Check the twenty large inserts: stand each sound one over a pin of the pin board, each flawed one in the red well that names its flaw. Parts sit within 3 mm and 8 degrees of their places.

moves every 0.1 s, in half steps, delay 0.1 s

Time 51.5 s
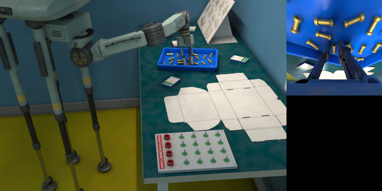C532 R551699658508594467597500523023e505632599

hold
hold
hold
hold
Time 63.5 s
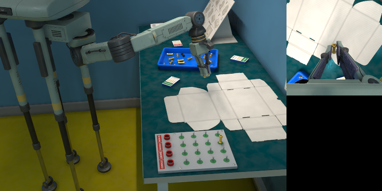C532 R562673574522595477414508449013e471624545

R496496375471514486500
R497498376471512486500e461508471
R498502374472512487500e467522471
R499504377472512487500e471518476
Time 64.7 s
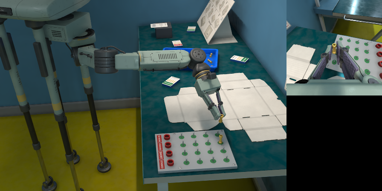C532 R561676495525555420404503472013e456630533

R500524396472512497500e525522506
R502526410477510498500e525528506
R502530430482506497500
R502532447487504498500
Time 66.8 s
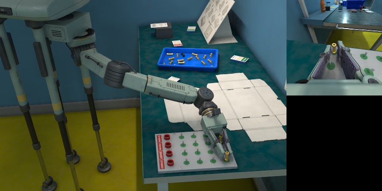C532 R561696468518534408402500481022e465647534

R500498503
R498484509
R497468520503498500500
R499458544508496499500
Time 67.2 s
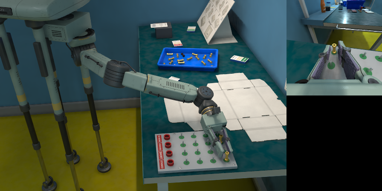C532 R561694469518534408402500481023e464646534

R502458568515496496500
R505462594522494497500e481456499
R506468614528490496500e478454499
R506472626531490495500
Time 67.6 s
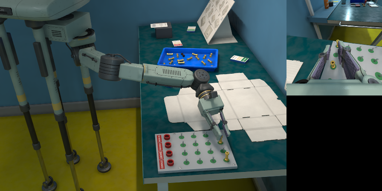C532 R561685485523545414403505477023e460638533

R506478629534490495500
R509484629534492498500
R509486626536492499500
R510488632536490499500
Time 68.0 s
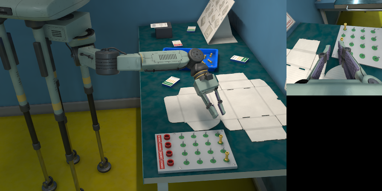C532 R563681512530562428405514472023e457632533

R508490630534492501500
R509492629535494503500
R511494630535492506500
R509494629535492506500
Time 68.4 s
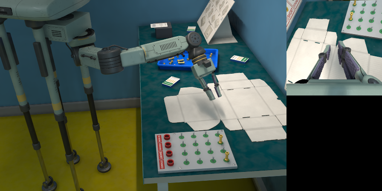C532 R564678539533578447406521471023e460631535

R511496630535494506500
R510498632534494508500
R510500627532494511500
R512500631533494512500
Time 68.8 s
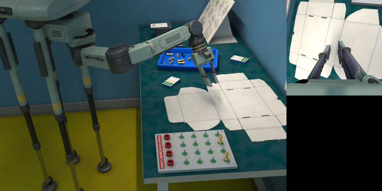C532 R566677566531590469407523472023e468633539

R510502627532494511500
R511504630532494514500
R512504626529496514500
R512506628528496516500
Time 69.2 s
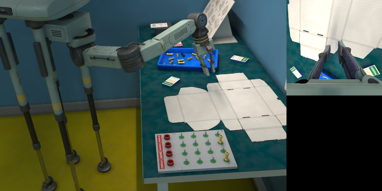C532 R569677593523597492406520473023e479636548

R511508630528494516500
R512510626527494517500
R512512626527496517500
R512516626524496518500
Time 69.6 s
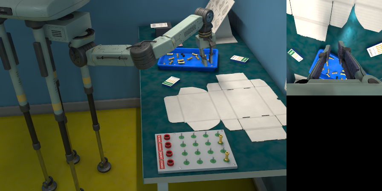C532 R571679621510599512405513473023e492640561

R511518623521494518500
R511520610520496517500
R509524599518496516500
R507526578513498512500
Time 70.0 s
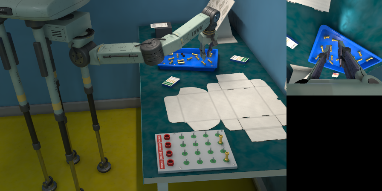C532 R574683645497596527404504472023e502644578

R505528561508498509500
R504528535505498506500
R501526518
R502516504
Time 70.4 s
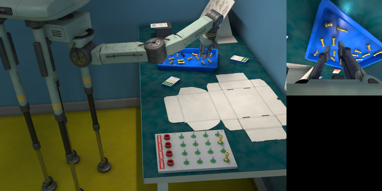C532 R575689656489594532405499470023e506648589

hold
hold
hold
R500512500500502500500
R500524500
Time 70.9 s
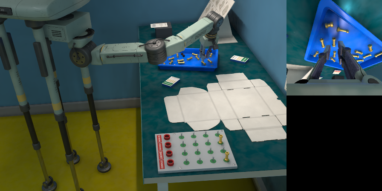C532 R575690657490594533405500470023e506649590

R500534500
R500534500
R500528500
R500518500501500498486
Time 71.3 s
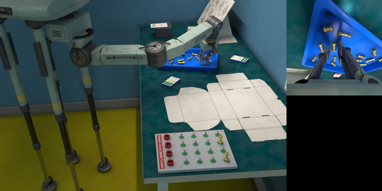C532 R575697657490594533404500471023e506652589

R500508500
hold
R500500500
hold
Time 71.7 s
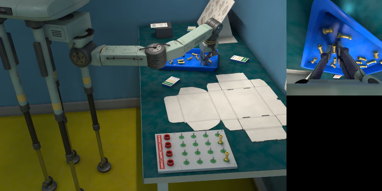C532 R575699657490594533404500471014e506654588

hold
R500498500
R500482497499500502504
R499464492497502500500
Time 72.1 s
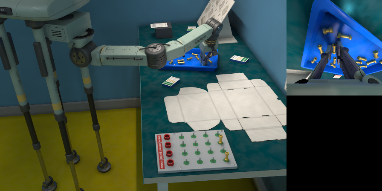C532 R575698657490594533404500471013e506654588

R497448473492502497500
R494444448488502493500
R491448418480504490500e481464451
R490454396474506488500
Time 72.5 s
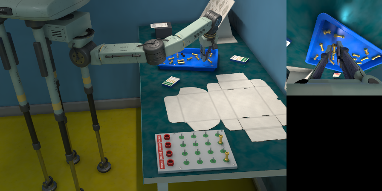C532 R574688649494596527404502472013e504647585

R490460383470508487500
R488470379468508489500
R487476376466508489500
R489480377464508491500
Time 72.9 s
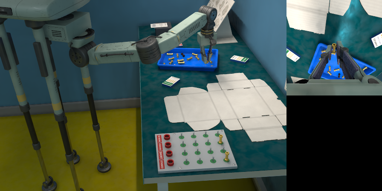C532 R571680624504600505403505477013e498639571

R489484377463508490500
R487488376463506490500
R487492376463506493500
R489492377463508493500e468480466
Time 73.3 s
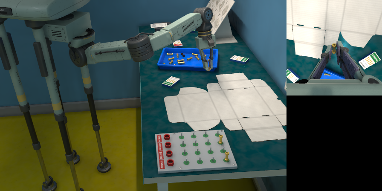C532 R569677598511597479402507480013e489631561

R490494376462508494500
R490498378462508494500
R490500378462508494500
R490502378464508495500
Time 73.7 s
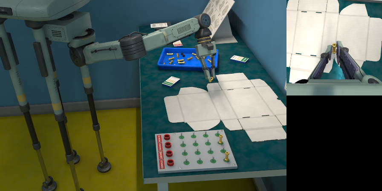C532 R567676572514587452401507484013e482627554

R490502376462510497500
R490506378461508499500
R490508378461508499500
R490510378461508499500
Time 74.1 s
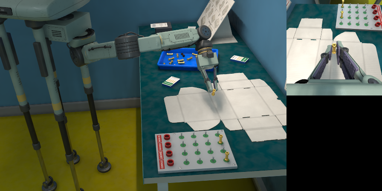C532 R564677545511570430401504489013e477624550

R492514377463510500500
R492518380464508501500
R492522392467508501500
R495524406472506501500
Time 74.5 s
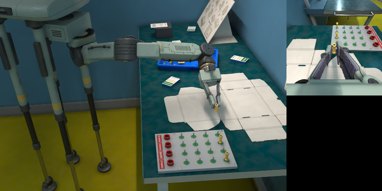C532 R562680519506549413400502495013e475626547

R498526426476504502500
R497528443483504503500
R499528467490502500500
R500526487496500499500
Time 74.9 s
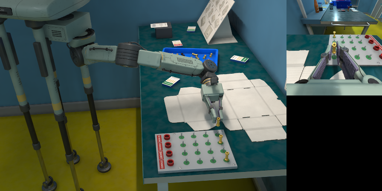C532 R561686504501535407400500499013e477632546

R500516497
hold
hold
hold
R500504500
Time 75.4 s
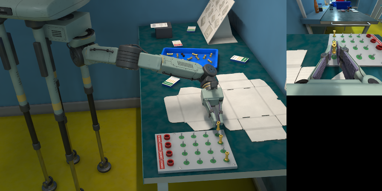C532 R561689504502534406400500498013e477634546

R500508500
R500514500502500501500
R500518500
R500522500
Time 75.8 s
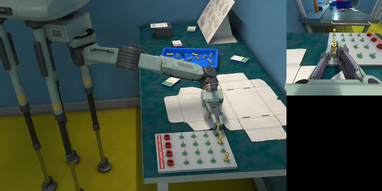C532 R561691504501535406400500498013e478635546

R500524500
R500520500
R500514500500500500510
R500506500500500500509
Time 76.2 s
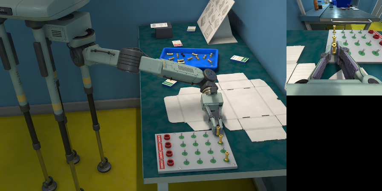C532 R561695504501535406400500498013e478638546

hold
hold
R500498503
R500484510
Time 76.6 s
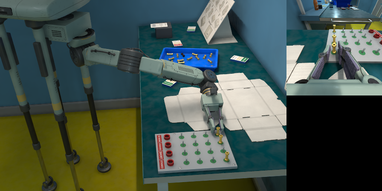C532 R561696504501535406400500498023e478638546

R499468522503500500500
R496460546509496504500
R492460571516490512500
R490466594523486517500
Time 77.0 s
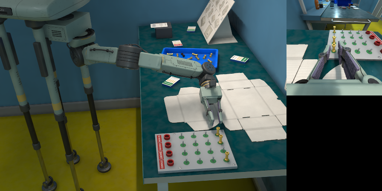C532 R560689511503539408400498496023e477634546

R488470613527482520500
R487476625531480523500
R486480626532478524500
R486486626534478525500
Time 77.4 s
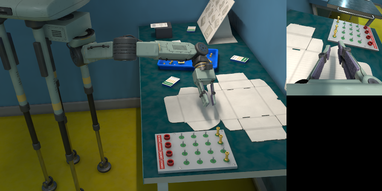C532 R558683535508557418403486480023e474625547

R486488626534476525500
R486490629533474527500
R487492625531476525500
R489494629533474527500
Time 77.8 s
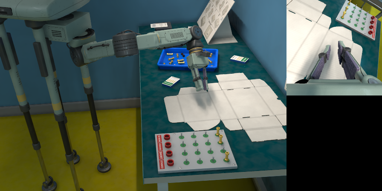C532 R555680561510576435412476459023e475622549

R489496626531474525500
R489498629530472527500
R488500630531470528500
R489500629531470528500
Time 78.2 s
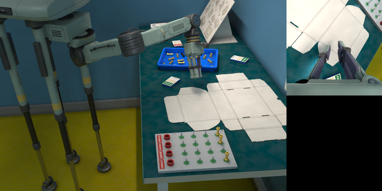C532 R553679588505589455427472437023e481623555

R489500626531472525500
R489504626529472524500
R489508629530470527500e543514557
R489508629530470527500e540506564
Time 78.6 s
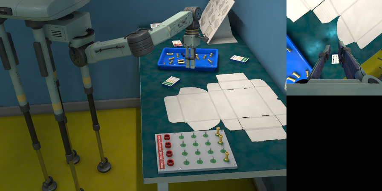C532 R550680615495597475448476418023e490627564

R489508626528470526500
R490512627528470523500
R492516621526472522500e535518573
R491518610525474521500e531516573
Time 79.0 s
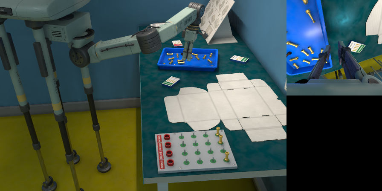C532 R548682642480598492471486405023e499631578

R492520598521476518500e526524566
R493524577516482515500
R496526559513486510500
R498526536508492506500
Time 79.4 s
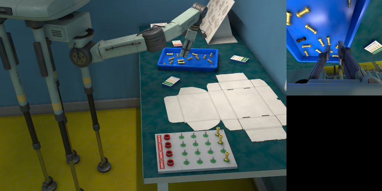C532 R546686661468595501488497401023e505635593

R499524519505496504500
R500516507
hold
hold
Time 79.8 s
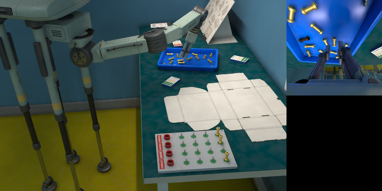C532 R546690665466594503491500400023e506639597

hold
R501510498
R500524500500498500500
R500534500
R500536500
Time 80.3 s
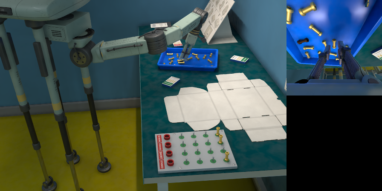C532 R546694665466594503492500400023e506640597

R500528500
R500518500500500500486
R500508500
hold
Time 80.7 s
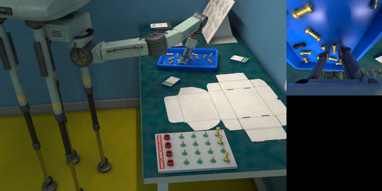C532 R546699665466594503492500400021e507643596

hold
hold
hold
R500496500
